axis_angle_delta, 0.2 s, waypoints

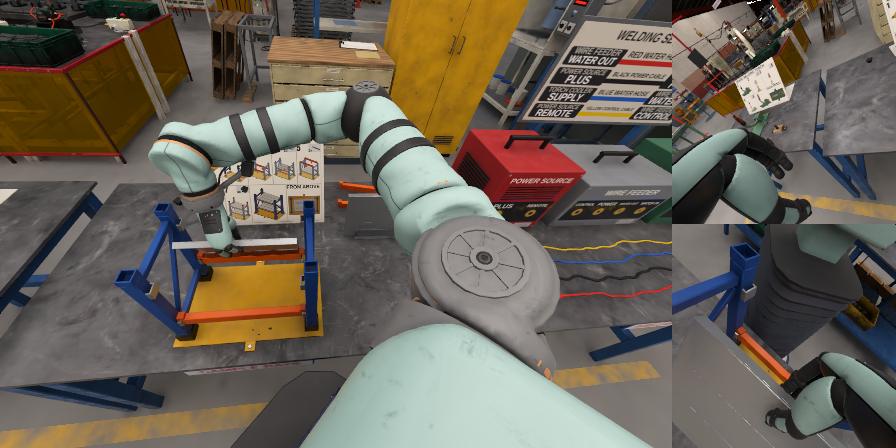R 429 -183 986, 21 -36 -91, -69 60 -40, 1, tips 12 31 104, 17 46 105, 3 42 105. L 439 406 1121, 0 -11 -99, -100 3 0, 34, tips 13 -16 104, 18 -62 105, 3 -63 105. Base. Head -49 45. Camera 94 -62 1403, 40 -54 -74, -75 -65 7

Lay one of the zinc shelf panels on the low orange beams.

right position: -1.5 1.5 -1.0; rotation: -0.59 -0.75 -0.30 5.0; gripper: 0.0; thumb: 0.1 1.3 -0.4; index: 0.0 -0.7 -0.3; middle: 0.0 -0.4 -0.2
left position: 0.0 0.1 0.0; rotation: 0.68 -0.71 0.18 0.1; gripper: 3.3; thumb: 0.0 0.0 0.0; middle: 0.0 0.0 0.0
base: 0.0 0.0 0.0
